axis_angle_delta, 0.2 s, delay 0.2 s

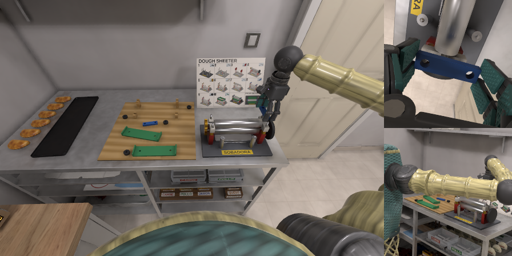R 535 -517 1051, 0 0 -100, 95 -31 0, 83. Base. Head -19 45. Camera 126 -28 1497, 66 -23 -71, -32 -95 0

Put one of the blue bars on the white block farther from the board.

position: -0.9 -1.0 -1.1; rotation: -0.20 0.57 0.80 0.9; gripper: 7.4
base: 0.0 0.0 0.0
